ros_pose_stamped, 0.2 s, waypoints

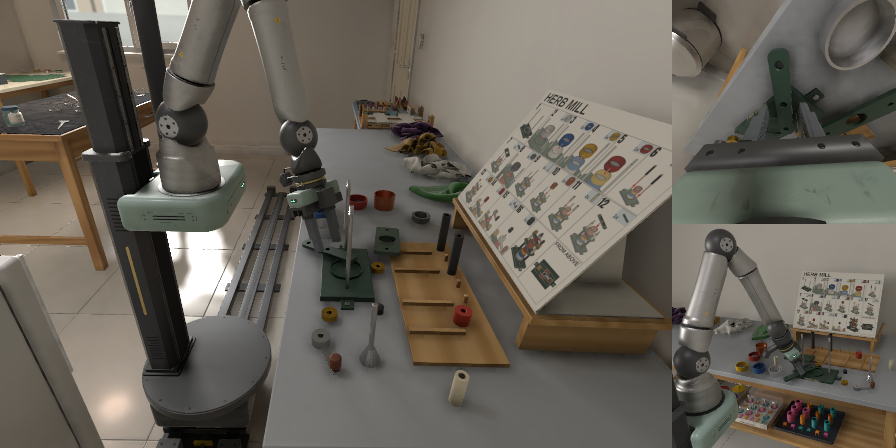R 395 -220 841, 28 -25 -93, 66 75 0, 44. Base. Camera 398 -891 1240, 2 88 -47, 100 -1 3
pose: {position: {x: 0.3953, y: -0.2198, z: 0.8412}, orientation: {x: 0.347, y: 0.918, z: -0.069, w: 0.177}}
gripper: {position: 0.0440}
base: {forward: 0.0000, left: 0.0000, turn_left: 0.000}

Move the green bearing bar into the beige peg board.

pose: {position: {x: 0.3948, y: -0.2208, z: 0.8307}, orientation: {x: 0.347, y: 0.918, z: -0.071, w: 0.180}}
base: {forward: 0.0000, left: 0.0004, turn_left: 0.000}
